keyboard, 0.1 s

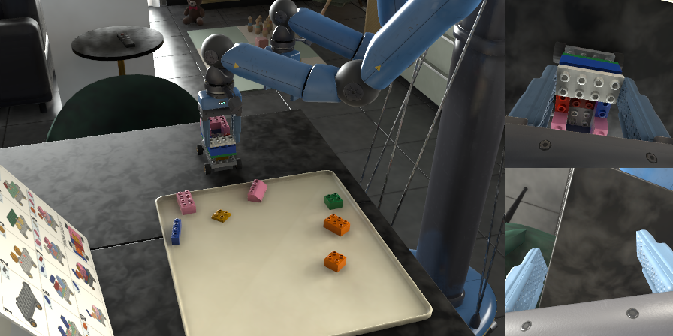R 76 702 1529, -1 100 0, 70 1 -71, 94. L -82 697 1241, 0 100 0, -96 0 -27, 63. Base. Camera 1542, -1 53 85, 100 1 0

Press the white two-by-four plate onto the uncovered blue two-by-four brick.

L> f4 x10
